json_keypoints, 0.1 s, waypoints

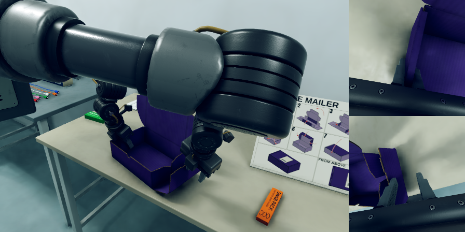R 468 -352 100, 22 30 -93, 4 -95 -30, 42. L 457 4 25, 40 1 -92, 4 -100 0, 9. Base. Camera 39 -705 567, 61 65 -45, 73 -68 2
{"right": {"points": [441.7, -388.2, 211.2, 467.2, -322.4, 109.4, 469.4, -381.1, 90.7]}, "left": {"points": [409.4, 2.4, 134.7, 457.6, -10.9, 24.7, 456.5, 18.5, 24.5]}, "base": [0.0, 0.0, 0.000]}

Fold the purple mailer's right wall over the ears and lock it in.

{"right": {"points": [439.7, -353.0, 226.0, 465.2, -276.9, 128.2, 468.0, -352.4, 102.7]}, "left": {"points": [409.3, 2.3, 132.1, 458.9, -9.0, 22.6, 457.7, 18.6, 22.7]}, "base": [0.1, 0.0, 0.001]}
